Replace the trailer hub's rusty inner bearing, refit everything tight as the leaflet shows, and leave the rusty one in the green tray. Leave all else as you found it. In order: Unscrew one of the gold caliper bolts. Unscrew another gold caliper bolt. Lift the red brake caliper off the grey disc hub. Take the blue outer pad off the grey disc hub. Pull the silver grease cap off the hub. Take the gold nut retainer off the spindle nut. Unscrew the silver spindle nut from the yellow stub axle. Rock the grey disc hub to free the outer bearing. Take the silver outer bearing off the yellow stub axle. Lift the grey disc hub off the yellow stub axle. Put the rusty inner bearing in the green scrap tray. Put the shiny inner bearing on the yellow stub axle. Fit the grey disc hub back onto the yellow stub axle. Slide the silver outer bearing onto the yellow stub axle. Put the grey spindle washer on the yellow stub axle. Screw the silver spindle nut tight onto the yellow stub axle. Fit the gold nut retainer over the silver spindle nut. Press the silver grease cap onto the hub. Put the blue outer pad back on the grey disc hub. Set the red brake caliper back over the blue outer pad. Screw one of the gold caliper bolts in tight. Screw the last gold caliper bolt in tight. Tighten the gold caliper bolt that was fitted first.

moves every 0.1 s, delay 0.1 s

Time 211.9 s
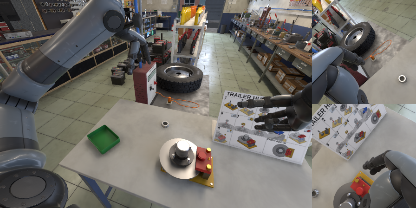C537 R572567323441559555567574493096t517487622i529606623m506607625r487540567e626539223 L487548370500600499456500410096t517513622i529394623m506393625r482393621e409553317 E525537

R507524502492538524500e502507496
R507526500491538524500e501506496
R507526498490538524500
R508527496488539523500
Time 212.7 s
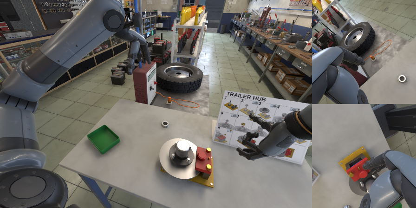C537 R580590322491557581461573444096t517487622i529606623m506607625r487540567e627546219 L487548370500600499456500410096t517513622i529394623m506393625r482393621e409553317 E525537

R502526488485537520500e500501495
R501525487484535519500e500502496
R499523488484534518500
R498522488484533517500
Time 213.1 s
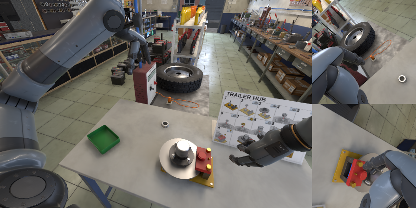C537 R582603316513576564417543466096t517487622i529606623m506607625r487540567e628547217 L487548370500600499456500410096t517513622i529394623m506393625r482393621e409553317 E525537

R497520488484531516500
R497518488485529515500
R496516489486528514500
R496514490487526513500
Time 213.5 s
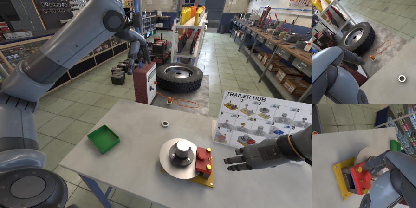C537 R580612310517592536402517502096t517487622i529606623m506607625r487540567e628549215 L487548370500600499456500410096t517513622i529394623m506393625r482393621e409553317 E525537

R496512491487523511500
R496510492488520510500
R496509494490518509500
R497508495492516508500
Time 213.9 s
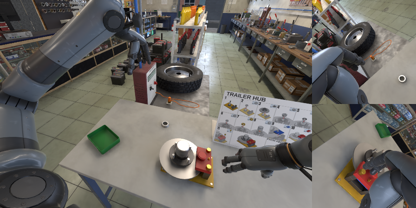C537 R578617306510599513406505534096t517487622i529606623m506607625r487540567e628550214 L487548370500600499456500410096t517513622i529394623m506393625r482393621e409553317 E525537

R497506495493513507500
R498504496494510506500
R498503498496507504500
R499502499497505502500
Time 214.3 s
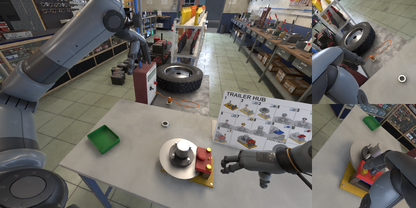C537 R577620304501600502414500551096t517487622i529606623m506607625r487540567e628551213 L487548370500600500456500410096t517513622i529394623m506393625r482393621e409553318 E525537

R499501499
hold
hold
R500500500 B500500501
B500500509
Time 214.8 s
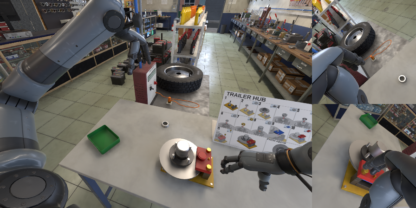C537 R577620303500600500415500553096t517487622i529606623m506607625r487540567e628551213 L487548370500600500456500410096t517513622i529394623m506393625r482393621e409553317 E525537

B501500526
R499500501 B502500545
L497500501 B502500556
R497499502 B502500557
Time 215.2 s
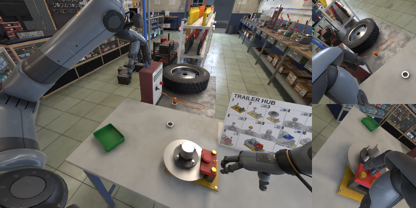C537 R576621304500600500415500553096t517487622i529606623m506607625r487540567e627551217 L487548370500600500456500410096t517513622i529394623m506393625r482393621e406553316 E525537

L497500500 B502500548
B502500533
L503499498 B501500513
R503501498 L505499499
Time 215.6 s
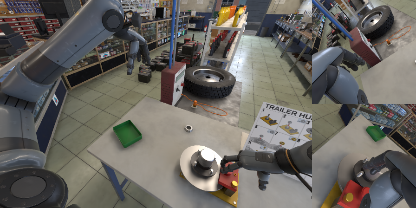C537 R577620303501600500415501553096t517487622i529606623m506607625r487540567e629551213 L487548370501600499456500410096t517513622i529394623m506393625r482393621e409553317 E525537

hold
R501500499
hold
hold
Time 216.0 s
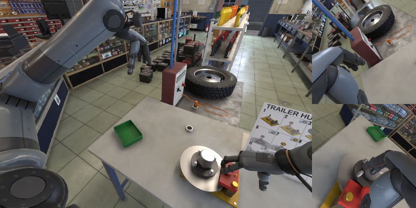C537 R577620303500600500415500553096t517487622i529606623m506607625r487540567e627551213 L487548370500600499456500410096t517513622i529394623m506393625r482393621e408553318 E525537

hold
hold
L501500499
hold
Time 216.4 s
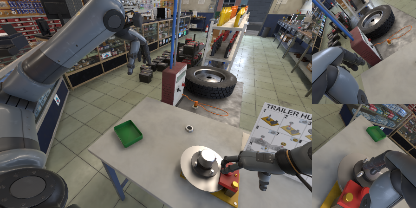C537 R577620303500600500415500553096t517487622i529606623m506607625r487540567e628551213 L487548370500600499456500410096t517513622i529394623m506393625r482393621e409553318 E525537

E498501
E481508
E452519
E423531
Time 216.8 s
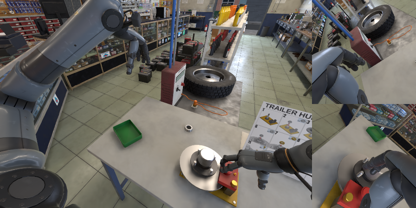C538 R574620306500600500413500550096t517487622i529606623m506607625r487540567e629551218 L481548369500600500460500408096t517513622i529394623m506393625r482393621e405553314 E523538

E408538
E413536
E440525
hold
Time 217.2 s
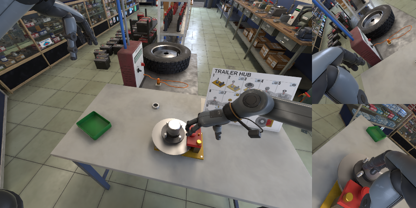C546 R542617328500600500401500515096t517487622i529606623m506607625r487540567e624548266 L433545354500600500496500400096t517513622i529394623m506393625r482393621e382550275 E502547

hold
hold
hold
hold
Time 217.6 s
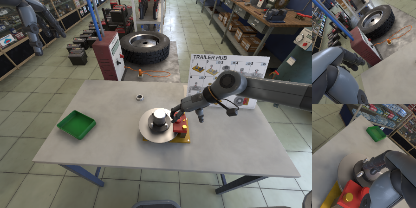C548 R535617331500600500400500508096t517487622i529606623m506607625r487540567e622547275 L424544349500600500503500400096t517513622i529394623m506393625r482393621e379549266 E498549

hold
Rt500502501i500499501m500498500
Rt500507502i499493501m500493500
Rt500511502i499489501m500488500
Rt500510501i499486500m500488500
Rt500512500i499488500m500488500
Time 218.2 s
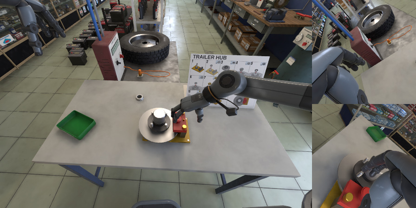C548 R535617331500600500400500508080t517498624i528593625m506595625r487540567e622547275 L425544349500600500503500400096t517513622i529394623m506393625r482393621e379549266 E498549

Rt500510500i499488500m500488500
Rt500510500i499487500m500488500
Rt500511500i499488500m500488500
Rt500510500i499488500m500488500
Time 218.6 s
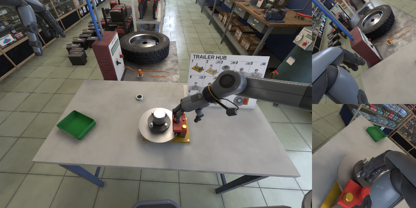C548 R535617331500600500400500508052t517510624i526577625m506580625r487540567e622547275 L425544349500600500503500400096t517513622i529394623m506393625r482393621e379549266 E498549

Rt500509500i499489500m500488500
Rt500509500i500495500m500493500
Rt500510500i500496500m500495500
Rt500509498i500494499m500495498
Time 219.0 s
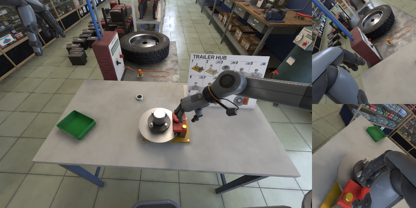C548 R535617331500600500400500508030t517522624i525568625m506569625r487540567e622547275 L425544349500600500503500400096t517513622i529394623m506393625r482393621e379549266 E498549

Rt500501500i500499500m500499500
Rt500501500i500499500m500499500
Rt501518495i499492498m500492498r500500498
Rt500501500i500501500m500499500r500499500
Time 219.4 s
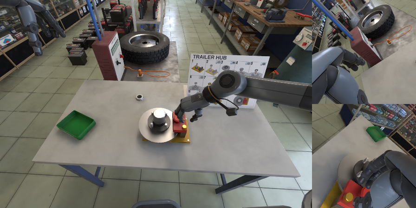C548 R535617331500600500400500508017t517530623i525563624m506565624r487540566e622547275 L425544349500600500503500400096t517513622i529394623m506393625r482393621e379549266 E498549

Rt500497501m500502501r500500501
Rr500500501
R500501500
R500510499500502500500
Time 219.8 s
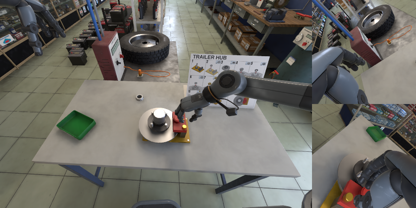C548 R535617331500600500400500508022t517527624i525566624m506566625r487540567e622547275 L425544349500600500503500400096t517513622i529394623m506393625r482393621e379549266 E498549

R501521498500503500500
R501524498500503500500
R501521499
R500518499
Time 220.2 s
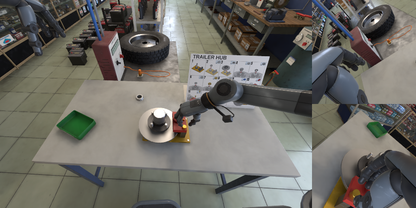C548 R535626331500600500401500512023t517527624i525566624m506566625r487540567e621551276 L424544349500600500503500400096t517513622i529394623m506393625r482393621e379549266 E498549

R500516499
R500510500
R500504500
hold
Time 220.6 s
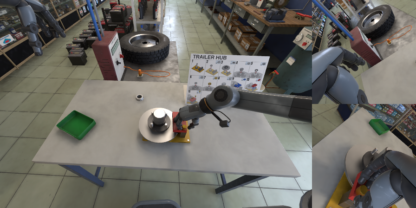C548 R535631331500600500401500512023t517527624i525566624m506566625r487540567e621553276 L425544349500600500503500400096t517513622i529394623m506393625r482393621e379549266 E498549

hold
R499500500t500503500i500499500m500498500
R499500501t500506500i500496500m500495500
Rm500495500
R500500500t500505500i500496500m500495500
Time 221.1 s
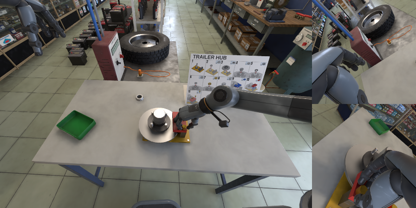C548 R535631331500600500401500512015t517531624i525563625m506563625r487540567e621553277 L425544349500600500503500400096t517513622i529394623m506393625r482393621e379549266 E498549

Rt499500500i500496500m500497500
Ri500495500m500500499
Rt501513496i500495498m500494497
Rt504535485i499486494m500484492r500500497
Rt506543477i498481491m500479489
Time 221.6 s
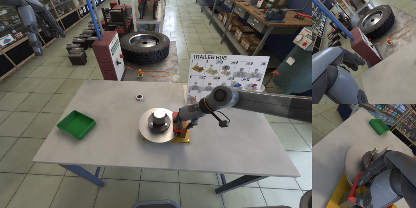C548 R535631331500600500401500512011t517533623i525560624m506561624r487540566e621553277 L425544349500600500503500400096t517513622i529394623m506393625r482393621e379549266 E498549

Rt506541478m500480490r500500497
R500500501500488500500m500479489r500500497
R500500501500466500500t507541477i498480491r500500497
R500500501500451500500t507543474i498479490m500477487r500500497
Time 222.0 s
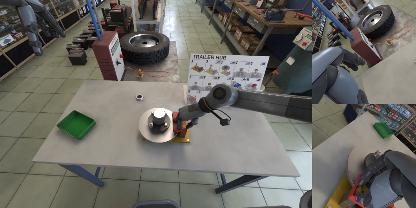C548 R535631331500600500401500489009t516535623i525560624m506561624r487540562e619556280 L425544349500600500503500400096t517513622i529394623m506393625r482393621e379549267 E498549

R500501501500446500500t509547470i498476489m500474486r500500497
R499501501500445499500t510550464i498473486m500472483
R499501501500445499500r500501498
R499501501500445499500r500501498
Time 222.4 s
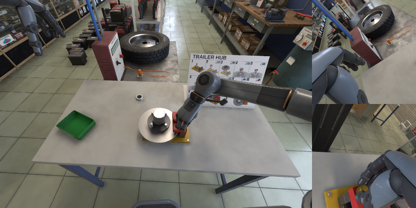C548 R535631331499600500440499420009t516535623i525560624m506561624r487541559e607562295 L424544349500600500503500400096t517513622i529394623m506393625r482393621e379549266 E498549

R498501500501444499500e464497531
R498502500501444499500
R498502499501445499500t510550465r500501499
R498502499501445499500
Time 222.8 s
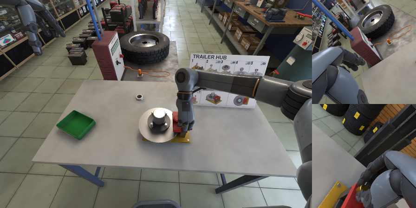C548 R535630332499600500519500402009t516535623i525560624m506561624r487542557e593560306 L424544349500600500503500400096t517513622i529394623m506393625r482393621e379549266 E498549

R498502498501445500500e477478514
R498502498501445500500e478466513
R499502497501444500500
R499502497501457500500e492481503
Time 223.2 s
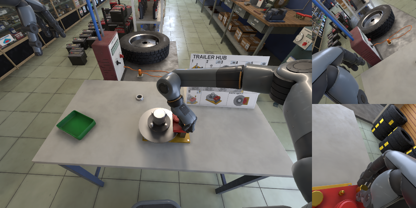C548 R534630332500600500585500448009t516535623i525560624m506561624r486542556e584550311 L425544349500600500503500400096t517513622i529394623m506393625r482393621e379549266 E498549

R500502497500479500500
L502499500
hold
hold
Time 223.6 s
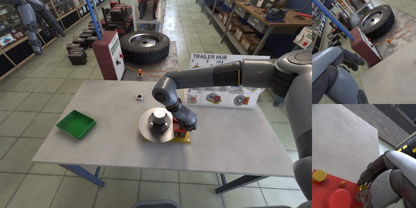C548 R534630332500600499593500464009t516535623i525560624m506561624r486542556e583547311 L425544349500600500503500400096t517513622i529394623m506393625r482393621e379549267 E498549

R501502498501478501500t509546471i498476489m500475486r500501500
R501501499501456501500t508541476i498479490m500478488
R501501499501448501500t507535482i499483493m500481491
R501501499501447501500t506532485i499484494m500483492
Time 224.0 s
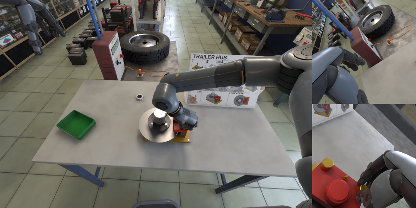C548 R534630332500600500599500515009t517535623i525560624m506561624r486543556e585542311 L425544349501600500503500400096t517513622i529394623m506393625r482393621e380549267 E498549

R501501499501447501500t505530486i499485494e516477489
R500501499500447501500t503529488i499486495m500485493 L501500501
R500501499500448501500t503528488
R500500498501448501500t502527489i499487495m500486494
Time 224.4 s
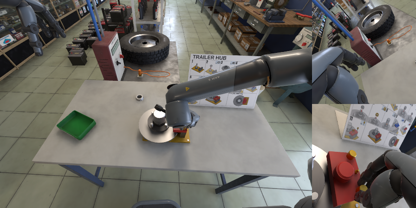C548 R534631332500600500558500582010t518534623i525561624m506560624r486543556e593533304 L425544349500600500503500400096t517513622i529394623m506393625r482393621e379549267 E498549

R499500498501447501500t502526489m500487494
R499500498500447501500e532484466
R499500498500448501500i499488496
R499499498501451502500t502519493i499491497m500490496
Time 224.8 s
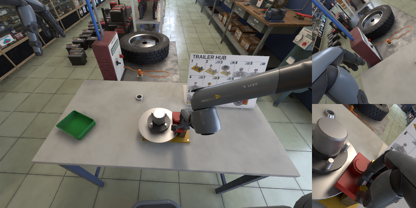C548 R534630332501600500482500598010t518534623i525561624m506561624r486543556e606526290 L424544349500600500503500400096t517513622i529394623m506393625r482393621e379549267 E498549

R498499498501468502500t501507498i500497499m500496499
R498499499500486501500t500499500i500501500m500500499
Rt500499500m500501500
Rt500499500i500502500m500502500 L498500499
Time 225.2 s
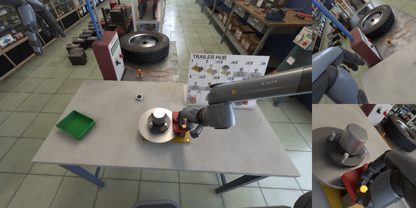C548 R535630332500600500453500588014t518532624i525562625m506562624r486543556e609524285 L424544349500600500503500400096t517513622i529394623m506393625r482393621e379549266 E498549

Rt500498500i500502500m500503500
Rt500495500i500504500m500505500r500499502
R498500499m500506500r500499505
Rm500506500r500499505
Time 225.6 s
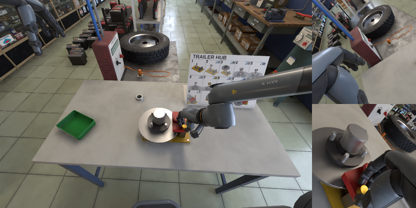C548 R535630331500600500453500588021t518528624i525566625m506564624r487542559e609524285 L424544349500600500503500400096t517513622i529394623m506393625r482393621e379549267 E498549

R498500501499511500500t499499500r500499505e497502505
R499499503499532499500m500506501r500499505
R500498503499547499500r500499504e485511524
R500498503500552499500m500499501r500499503
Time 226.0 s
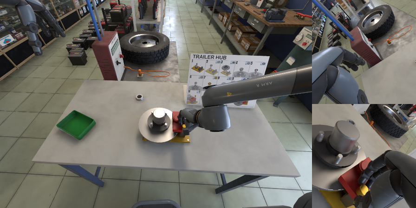C548 R535630332500600499492501600025t517527624i525567625m506570625r487541565e606527291 L424544349500600500503500400096t517513622i529394623m506393625r482393621e379549267 E498549

R500498502500552498500m500497500
R501499501500552498500e465513533 L501500500
R500499501500552499500
R500500501500552499500m500499500
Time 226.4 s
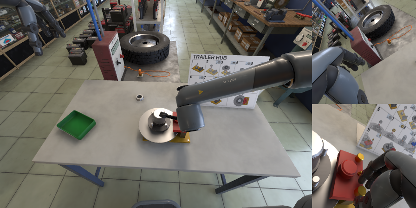C548 R535629332499600500563501577024t517527624i525567625m506567625r487540567e593533304 L425544349500600500503500400096t517513622i529394623m506393625r482393621e379549267 E498549

R500500501499553499500
R500500501499552499500
R500500501499552498500
R500500500499551499500
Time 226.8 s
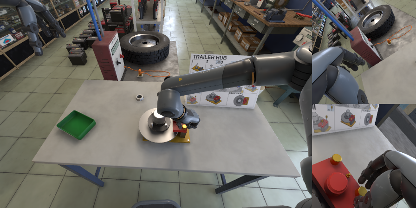C548 R535629332500600500600500509023t517527624i525567625m506567625r487540567e585542310 L425544349500600500503500400096t517513622i529394623m506393625r482393621e379549267 E498549

R499500500500551499500e494516504
R500500500500550499500
R501500500500550500500
R502500500499550500500
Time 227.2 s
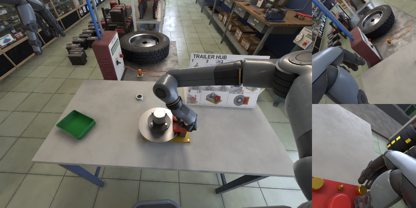C548 R534629332500600500578500437023t517527624i525567625m506567625r487540567e584549311 L425544349500600500503500400096t517513622i529394623m506393625r482393621e379549267 E498549

R502500500499551500500 L500500499
R502500500500551500500
R501501499500551500500
R501500499500551500500
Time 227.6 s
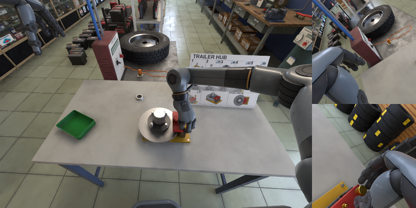C548 R534629332500600500512500401023t517527624i525567625m506567625r487540567e593554307 L424544349500600500503500400096t517513622i529394623m506393625r482393621e379549266 E498549

R501500499500550500500
R501500499500550501500e532497476
R501499498501551501500
R500499498501551500500
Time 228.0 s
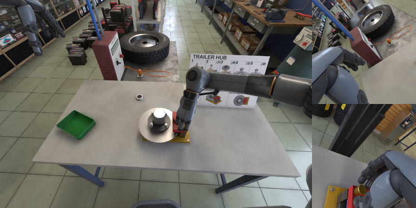C548 R535630331501600500439500421023t517527624i525567625m506567625r487540567e606555296 L424544349500600500503500400096t517513622i529394623m506393625r482393621e379549266 E498549

R500500498500550501500
R500501498500550501500
R500502498501550500500
R499502498501551500500
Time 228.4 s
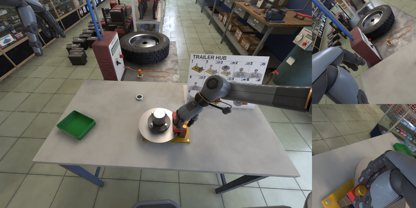C548 R535630331501600499401501486023t517527624i525567625m506567625r487540567e617551283 L424544349500600500503500400096t517513622i529394623m506393625r482393621e379549266 E498549

R498501498501540501500t500505500i500495500m500495500
R498500498502521502500
R499500499501507501500t500505500i500495500m500495500
Rt500505500i500495500m500494500
